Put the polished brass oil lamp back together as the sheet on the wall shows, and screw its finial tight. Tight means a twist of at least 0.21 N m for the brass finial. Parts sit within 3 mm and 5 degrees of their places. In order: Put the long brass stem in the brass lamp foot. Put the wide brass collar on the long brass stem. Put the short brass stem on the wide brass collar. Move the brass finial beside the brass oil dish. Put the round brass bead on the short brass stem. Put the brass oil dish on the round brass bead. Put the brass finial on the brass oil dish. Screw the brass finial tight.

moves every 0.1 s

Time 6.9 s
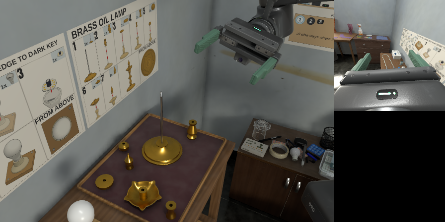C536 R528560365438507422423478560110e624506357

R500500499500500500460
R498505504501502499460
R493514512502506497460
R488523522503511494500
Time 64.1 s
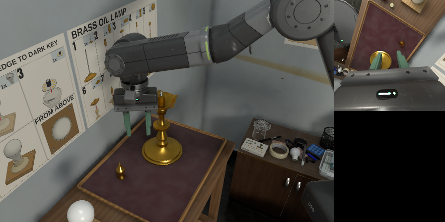C536 R483631398502599487400501493042e557536370

R474540497507483502500
R475540498506483503500
R477539497506485503500
R483534498505489502500
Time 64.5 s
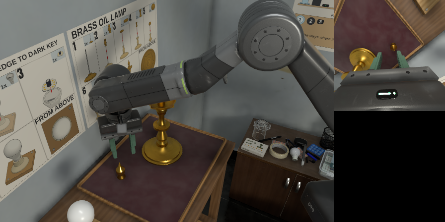C536 R471649397501600497405500468042e545549367

R490528498503494501500
R496518499501497501500
R499511500
R501506500
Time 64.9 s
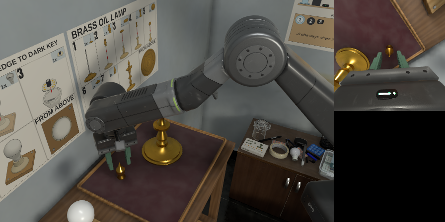C536 R466660397500600500409501459042e541555367

R501504500
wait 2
R501499499
hold
R501501499
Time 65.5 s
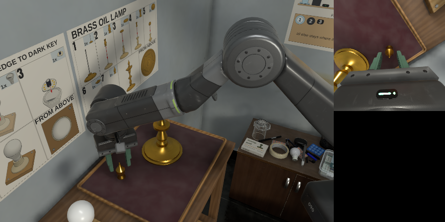C536 R466662397500600500409500459042e541555367

R501509499
R501518500
R501519500
R501515500
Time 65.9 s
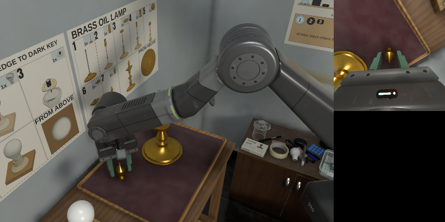C536 R467667397500600500409500459042e539559368

R501508499
hold
hold
R501499500500500501460
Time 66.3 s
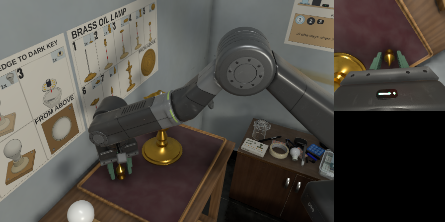C536 R467670397500600500409500459042e538560368

R501499500500500501460
R501499499500500500460
R501499499
R501499499500500500470
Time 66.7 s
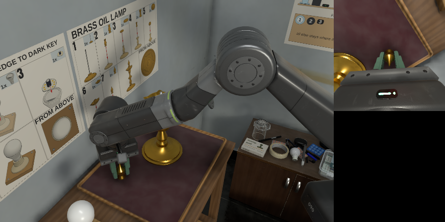C536 R467670397500600500409500459027e538560368

hold
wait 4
R501487500500496500500
R503474501500492500500
R505461504500489500500
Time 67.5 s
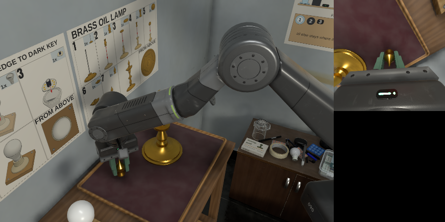C536 R467667397500600500410500455027e540557368

R509454507500487500500
R511450509500485500500
R512450510500484500500
R512451510500485500500
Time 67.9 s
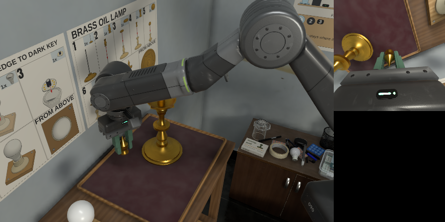C536 R470647400500600500422500438027e548545368

R513451510500485500500
R514451511500485500500
R514451512500484499500
R515452513501484499500
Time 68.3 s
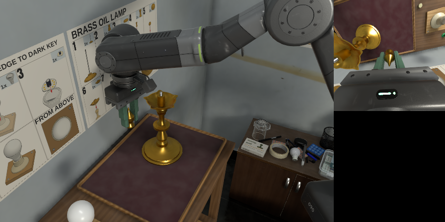C536 R476626405499600500439499421027e557536370

R517455514501484500500
R522459518500483500500
R525466522500483500500
R529480525500484500500
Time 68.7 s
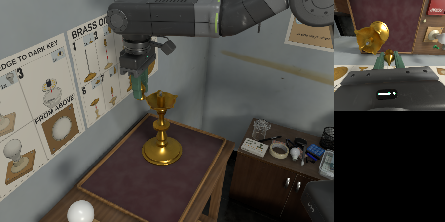C536 R486606414499600500464500407027e566529372

R531494526500487500500
R526504522500491500500
R518508515500494500500
R511508508
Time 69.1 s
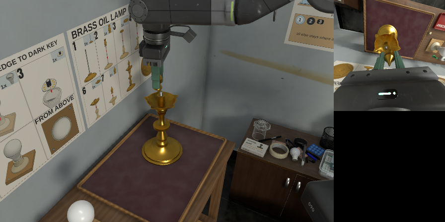C536 R496607424499600499479499402027e572525375

R506506504
R504504501501500500500
R502502500
hold
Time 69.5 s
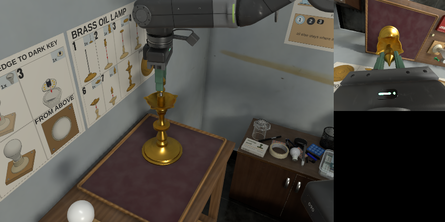C536 R498609425500600500479500402027e573525376

hold
R502499499
hold
hold
R501499499
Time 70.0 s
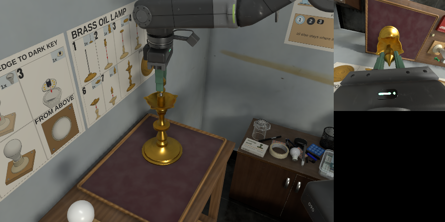C536 R498609425500600500479500402027e573525376

R501501500
R501503500
R502504499
R502504499
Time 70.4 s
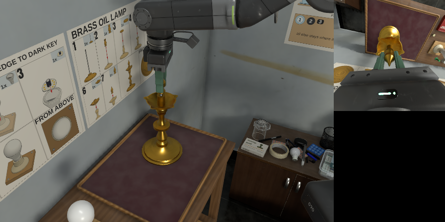C536 R498611425500600500479500402027e573526376

R501504499
R501504499
R501498499
hold
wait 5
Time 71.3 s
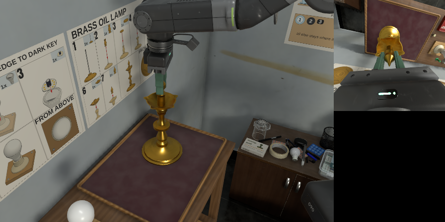C536 R498612425500600500479500402027e572526376

R501499499500512500500
R501501499500531500500
R501502499500543500500
R501503499500546500500
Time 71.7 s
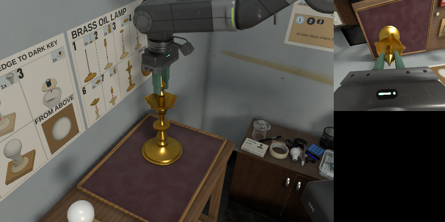C536 R498612425500600500436500423027e572526376

R501502499500546500500
R501502499500546500500
R501501499500547500500
R501501499500547500500
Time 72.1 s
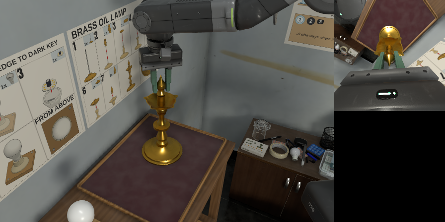C536 R498612425500600500401500483027e572526376

R502500499500546500500
R502499499500546500500
R502499499500546500500
R502500499500546500500
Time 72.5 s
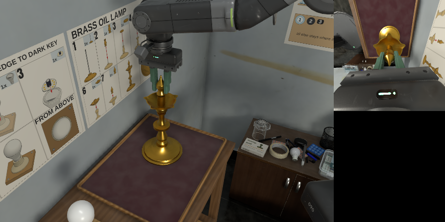C536 R498612425500600500414500551027e572526376

R502499499500547500500
R502499499500547500500
R502499499500546500500
R502498499500546500500
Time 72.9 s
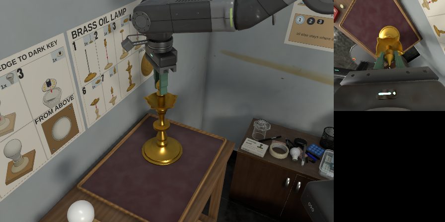C536 R498612425500600500468500595027e572526376

R502498499500546500500
R502498499500543500500
R502498499500527500500
hold
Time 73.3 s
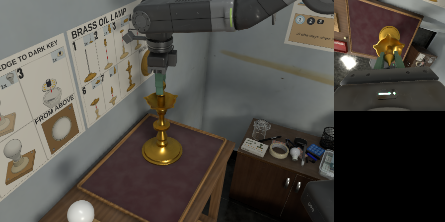C536 R498612425500600500517500599027e572526376

hold
hold
R502498499500500500515
R502498499500500500509
hold
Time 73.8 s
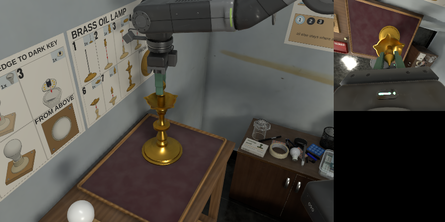C536 R498612425500600500519500598039e572526376

hold
hold
hold
R501500499500487500500
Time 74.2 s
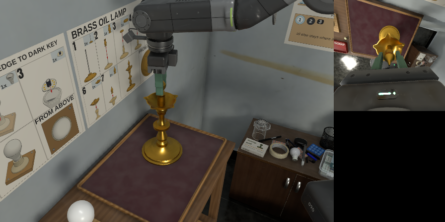C536 R498612425500600500518500598036e572526376

R501499499500465500500
R501499499500450500500
R501499499500446500500
R501499499500446500500
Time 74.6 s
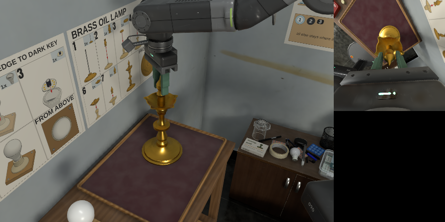C536 R498612425501600500445500584036e572526376

R501499499500446501500
R501499499500446501500
R502498499500446500500
R501499499500445500500
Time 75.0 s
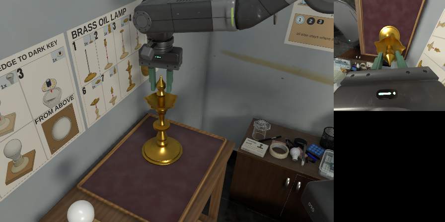C536 R498612425500600500401500516036e572526376

R501499499500445500500
R501499499500446500500
R501499499500446500500
R501499499500446500500
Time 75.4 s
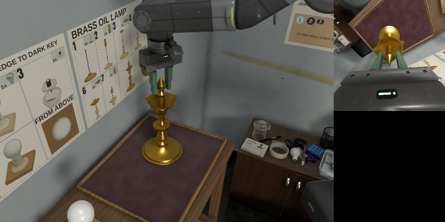C536 R498612425500600500422500438036e572526376

R501499500500446500500
R501499500500446500500
R501499499500445500500
R502499498500445500500
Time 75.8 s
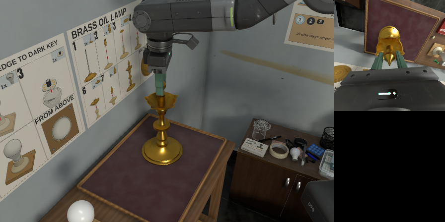C536 R498612425500600500494500400036e572526376

R502499499500446500500
R501498499500446500500
R501499499500446501500
R501499499500446501500
